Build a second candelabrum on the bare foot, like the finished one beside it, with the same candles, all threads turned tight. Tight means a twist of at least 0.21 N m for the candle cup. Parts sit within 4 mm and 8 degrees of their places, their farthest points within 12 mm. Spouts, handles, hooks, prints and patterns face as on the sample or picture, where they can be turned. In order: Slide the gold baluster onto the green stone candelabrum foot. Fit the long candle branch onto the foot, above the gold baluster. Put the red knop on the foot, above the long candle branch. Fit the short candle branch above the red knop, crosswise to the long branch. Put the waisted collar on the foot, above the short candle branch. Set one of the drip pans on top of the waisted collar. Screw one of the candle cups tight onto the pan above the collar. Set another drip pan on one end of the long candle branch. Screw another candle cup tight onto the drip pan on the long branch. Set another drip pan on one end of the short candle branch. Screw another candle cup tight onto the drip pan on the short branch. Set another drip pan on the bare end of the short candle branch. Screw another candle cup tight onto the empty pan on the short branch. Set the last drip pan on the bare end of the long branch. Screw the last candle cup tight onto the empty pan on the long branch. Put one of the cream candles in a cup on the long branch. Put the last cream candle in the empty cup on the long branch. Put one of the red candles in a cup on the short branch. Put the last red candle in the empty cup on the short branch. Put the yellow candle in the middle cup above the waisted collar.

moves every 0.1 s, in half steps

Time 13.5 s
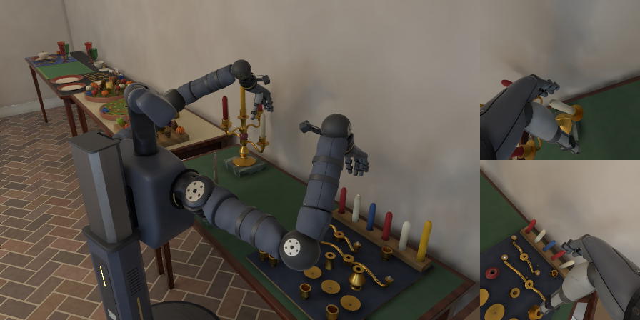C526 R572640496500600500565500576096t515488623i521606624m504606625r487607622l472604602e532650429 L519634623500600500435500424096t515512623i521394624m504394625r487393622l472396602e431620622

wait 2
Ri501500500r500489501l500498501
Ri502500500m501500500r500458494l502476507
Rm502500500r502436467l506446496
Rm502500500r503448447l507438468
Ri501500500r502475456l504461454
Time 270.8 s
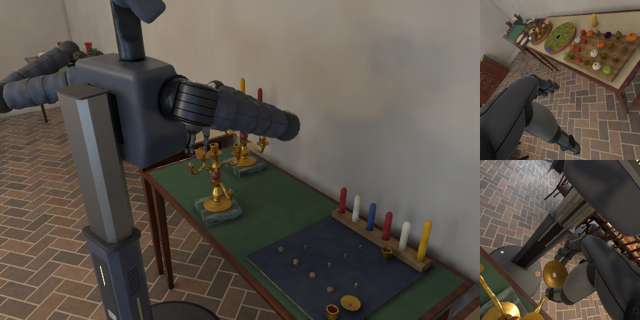C526 R458645558495600494437492423048t514511625i524574626m507574625r490541563l479540556e530612532 L340615642500600500519500402096t515512623i521394624m504394625r487393622l472396602e304591551

R455544546508504494500
R475538526
R491526511504502499500
R498514501
hold
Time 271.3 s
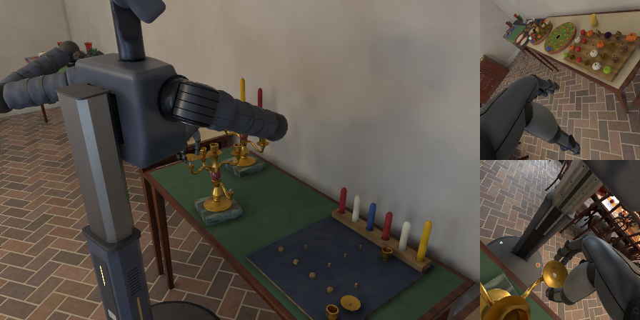C526 R451654565498600498435497424048t514511625i524574626m507574625r491541562l479540556e524615537 L340615641500600500519500402096t515512623i521394624m504394625r487393622l472396602e304591551

hold
hold
R499508498496500493500
R497514497492500488500t501503500i499499500
R496512498495500491500
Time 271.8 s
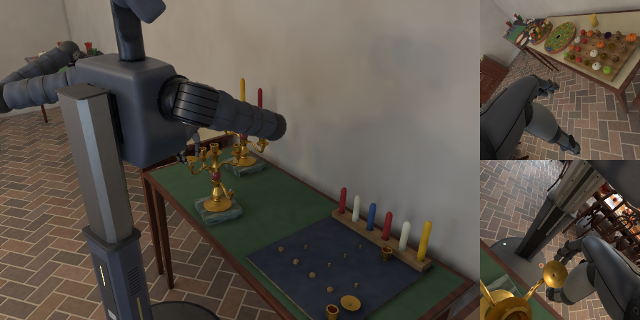C526 R451655565503600495435498424048t514511625i524574626m507574625r491541562l479540556e522615539 L340615641500600500519500402096t515512623i521394624m504394625r487393622l472396602e304591551

R497508500
R500508500
R502510499
R502510499
R500508500
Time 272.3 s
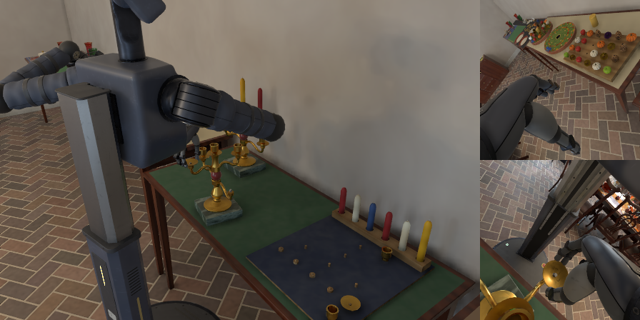C526 R451658565504600495435499424049t515511625i524574626m507574625r491541562l479540556e522616539 L340615641500600500519500402096t515512623i521394624m504394625r487393622l472396602e304591551

hold
hold
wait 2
R502498499t500501500i500499500m500499500
Rt500499500i500501500m500501500
Rt500498500i500502500m500502500
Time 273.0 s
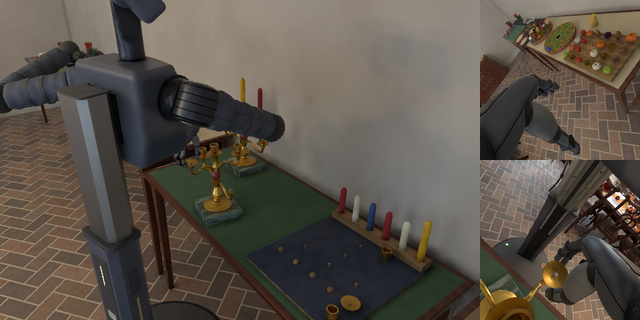C526 R451658565504600495435499424050t515510625i524575626m507575625r491541562l479540556e522616539 L340615641500600500519500402096t515512623i521394624m504394625r487393622l472396602e304591551

Rt500496500i500504500m500504500
Rt500494500i500509500m500509500r500500501l500500501
Rt500492500i500513500m500513500r500500502l500500502
Rt500496500
Rt500499500r500500502
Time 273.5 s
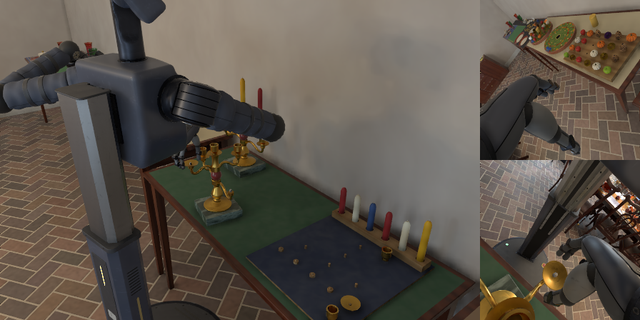C526 R451658565504600495435499424071t515503625i524588626m507588625r491541564l479540558e522616539 L340615641500600500519500402096t515512623i521394624m504394625r487393622l472396602e304591551

R500498500t500503500i500497500m500495500r500499502l500499502
R500490500t500510500i500492500m500495500
R500480497m500495500
R505470485500500497500t500503500i500497500m500496500
R511466467501500492500t500502500i500498500
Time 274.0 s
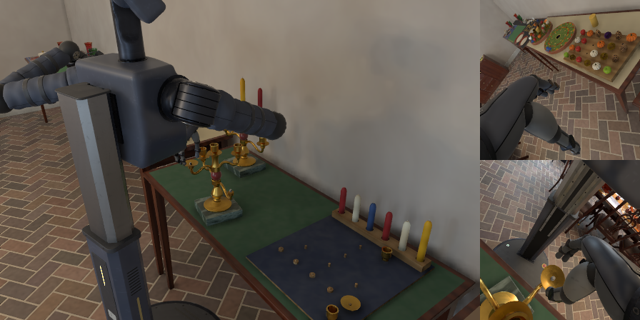C526 R451653563506600495434500424056t515511625i524582626m507582626r491540566l479539560e523615539 L340615642500600500519500402096t515512623i521394624m504394625r487393622l472396602e304591551

R522472439500500484500r499500499l500500499
R532482415499498477500r499500500l501500500e537478476
R542500398495498473500i500498499m500498499l500500499e538480470
R550514395488496468500t500501499r500501499l500500499e532484470
R555530398481496466500i500501500m499500500r500500501l500500501e529474478
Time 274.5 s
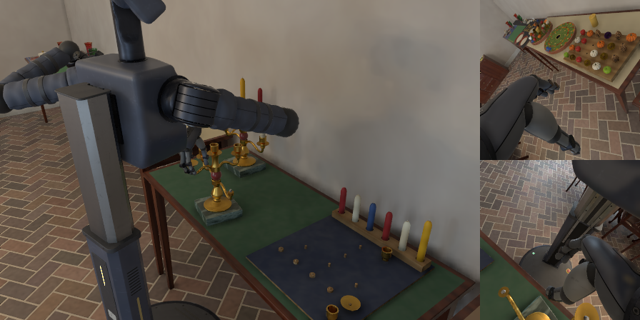C526 R463652538530595491438512422051t515513624i524579625m507579625r490540565l478539559e532610532 L340615641500600500519500402096t515512623i521394624m504394625r487393622l472396602e304591551

R559544405479496466500m500501500l500500501e523482478
R562552413477496467500r500500501e520494475
R564556414475496471500e523490475
R569556415479498476500e524494464
R573552417483498480500
